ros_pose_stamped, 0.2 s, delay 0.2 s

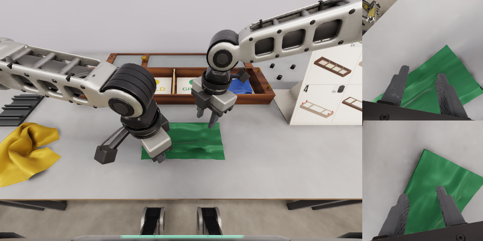R 391 -77 62, -2 3 -100, -79 -61 0, 41. L 282 67 61, 3 -3 -100, 79 61 0, 41. Base. Head 0 52. Camera 115 0 408, 61 0 -79, 0 -100 0
right_pose: {position: {x: 0.3910, y: -0.0767, z: 0.0620}, orientation: {x: -0.897, y: 0.442, z: 0.019, w: 0.010}}
right_gripper: {position: 0.0412}
left_pose: {position: {x: 0.2822, y: 0.0670, z: 0.0614}, orientation: {x: 0.442, y: 0.897, z: -0.007, w: 0.018}}
left_gripper: {position: 0.0408}
base: {forward: 0.0000, left: 0.0000, turn_left: 0.000}
head: {pan: 0.000, tilt: 0.909}

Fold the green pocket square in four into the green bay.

right_pose: {position: {x: 0.4046, y: -0.0551, z: 0.0595}, orientation: {x: -0.946, y: 0.322, z: 0.027, w: 0.012}}
left_pose: {position: {x: 0.2775, y: 0.0447, z: 0.0588}, orientation: {x: 0.323, y: 0.946, z: -0.010, w: 0.026}}
base: {forward: 0.0000, left: -0.0001, turn_left: 0.000}
